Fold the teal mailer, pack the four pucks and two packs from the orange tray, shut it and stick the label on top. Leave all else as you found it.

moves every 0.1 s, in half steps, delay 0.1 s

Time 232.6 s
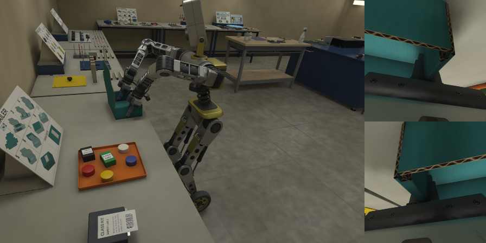C530 R404672610456588481543502410009e445594684 L430672555458588480543500410009e485580518

hold
hold
L500512500
L500522500
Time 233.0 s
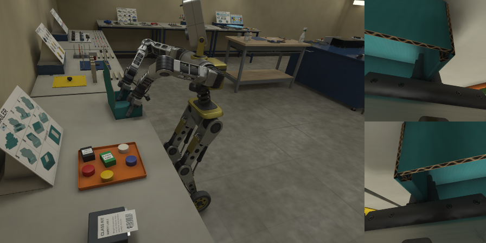C530 R404672610456588481543502410009e445594684 L430672555458588480543500410009e485580518

L500530500
R503528504 L500536500e494534495
L500544500e493544492
L500550500501500498505e493542496
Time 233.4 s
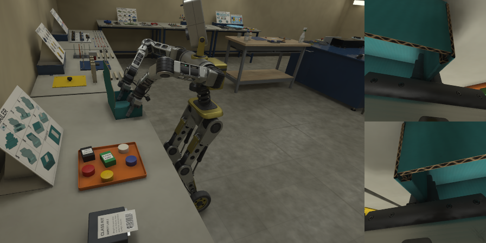C530 R404672610456588481543502410009e445594684 L430672555456588479543500410009e485582517

Le493534501
L500548500
hold
hold
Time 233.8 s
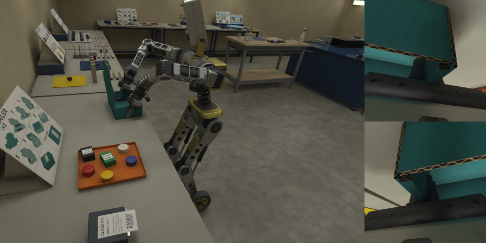C530 R404672610456588481543502410009e445594684 L430674556459589482542501409014e485584516

hold
hold
R502528505
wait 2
R500524500 L496518494494498504486
R499520493 L496506491
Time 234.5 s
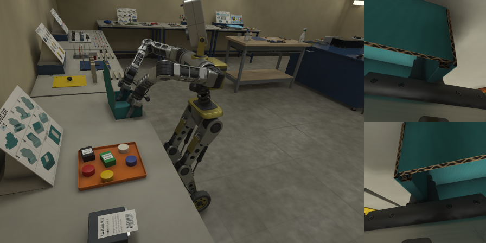C530 R404672610456588481543502410009e445594684 L430674556459590482542501409014e485584516

R494518477 L488502478
R486518457 L479502458
R479518435 L472502436
R476518423 L467502423e520514456
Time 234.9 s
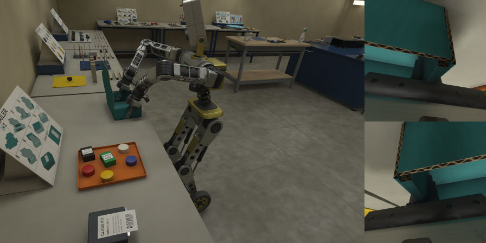C530 R401672604456588481543502410009e441594677 L429674549461590481543499410009e487584512

R472518414 L463502414e523524451
R472518410 L462502411
R471518407e480510393 L461502409
R471518407e487514393 L461502409e522518466
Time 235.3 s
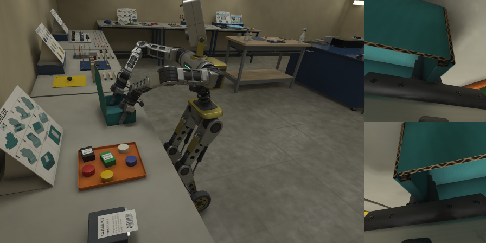C530 R395672586456588481543502410009e436595658 L422674531461590481543499410009e492588502

R471518407e493520394 L462502407e526530462
R472518410e500524394 L463502409
R475518416506502501500e509526399 L465502415
R477518421e515530404 L467502423
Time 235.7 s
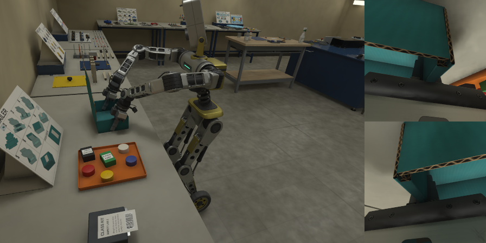C530 R388672567456588481543502410009e436599638 L416674512461590481542499409009e496593496

R481518432e518530411 L472502432
R484518443e522526421 L475502443
R489518456e522522435 L478502455
R492518467e521520446 L481502466
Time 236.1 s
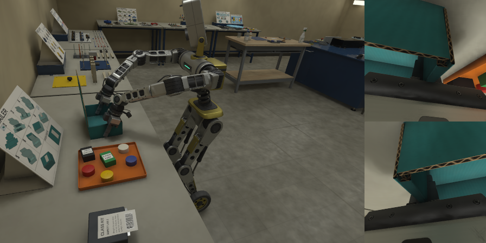C530 R383672553457588481543501410009e439603624 L411674498461590481543499410009e497596495

R497518480e515514461 L486502479
hold
hold
hold
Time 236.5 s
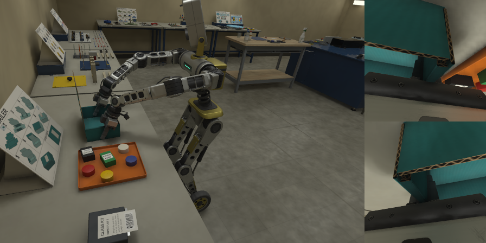C530 R382672550457588481543501410009e440604621 L410674495461590481543499410009e497597495

R504518497506502501521 L493502496498498508521
hold
hold
L497506496
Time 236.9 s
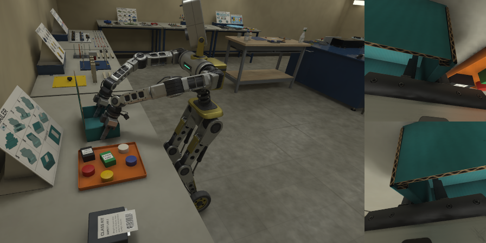C530 R383673550457588482543503410030e441605620 L409673495459589480543500410030e497596495

R499490497 L497486496
R499456497 L499452497
R501416503 L506412496
R504388511e491434527 L519386494
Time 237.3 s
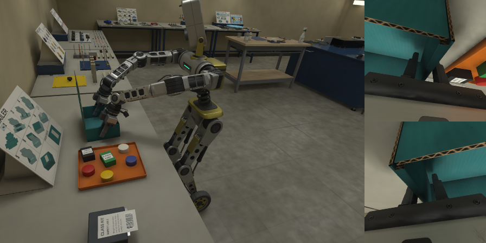C530 R383664550456588483543504410030e440599622 L410663495458588480543500410030e500591493

R506396523500488500514e488432546 L549402487500502496540
R511420539500470500500e483448577 L590446474504504488540
R518440561498452499500 L618480466508504484540
R526446578498436499500 L629494462508504484514
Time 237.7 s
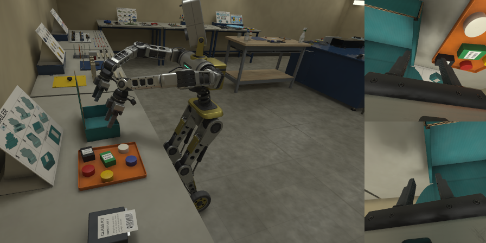C530 R385645558460588474560504420044e437588638 L427649490463591483541500409072e515581483

R530446591498430499500 L625498465506504483500
R533446595498428499500 L620500467506504483500
R532446597498428499500 L607500471507504486500e588504473
R532446597498428499500 L587500475505502489500
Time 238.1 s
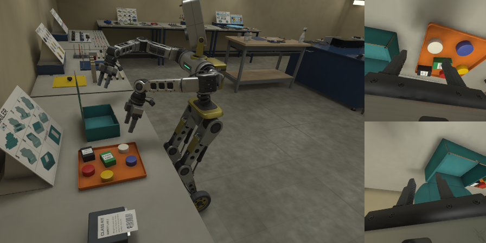C530 R392633579479588457592503461044e438587666 L452648483473595488538500408078e536582474

R531446594498428499500 L557500484504502493500
R530450591499430497500 L526502493
R525456582499438497500e519494539 L508504497500500496500
R521462569498448499500e512492524
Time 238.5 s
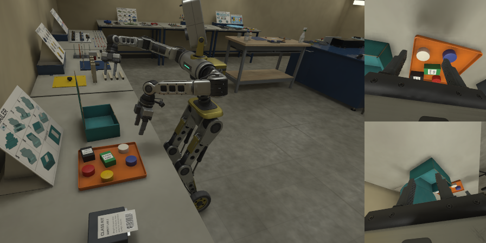C530 R399621598503587451599502511044e443588679 L460648481476597490538500407078e543583473

R517474547498464499500
R508490520
hold
hold
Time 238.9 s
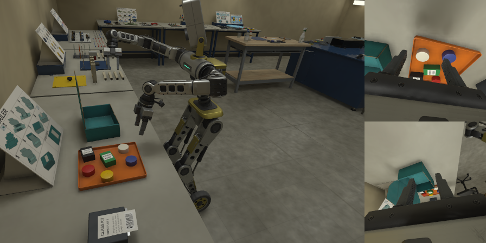C530 R401618604511587451596502526044e444588681 L460648481476597490538499407078e543583473

R500500500
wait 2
R500498500 L503498499
R502498501 L504498500
hold
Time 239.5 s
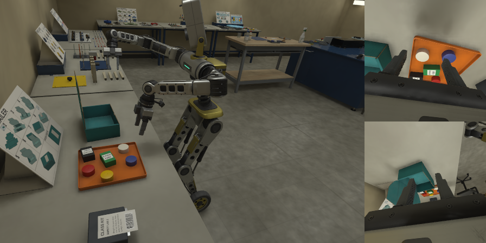C530 R401617604511587451597502526044e444588681 L460648481476597490538499407078e543583473

hold
hold
B502500501
B510500505
B523500511
